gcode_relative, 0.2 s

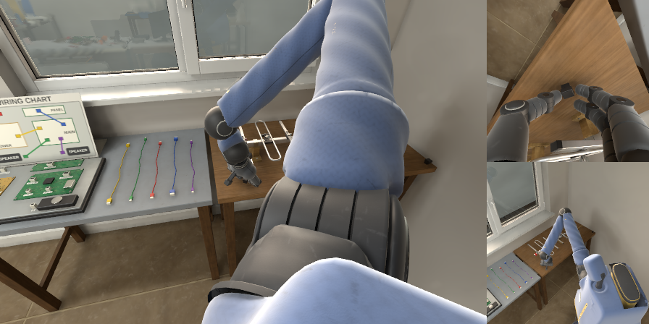R 376 -668 28, 10 -49 -86, 95 -20 23, 22, tips 0 -22 176, 15 22 177, -15 22 178. Base. Head -63 40. Camera 91 -84 653, 35 -68 -64, -89 -45 0

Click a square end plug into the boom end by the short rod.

G91 G1 X0.0 Y0.0 Z0.0 A0.0 B0.0 C0.0 S15.8
M100 (thumb) 0.0 3.1 0.9
M100 (index) 0.0 -3.8 0.8
M100 (middle) 0.0 -3.9 0.9
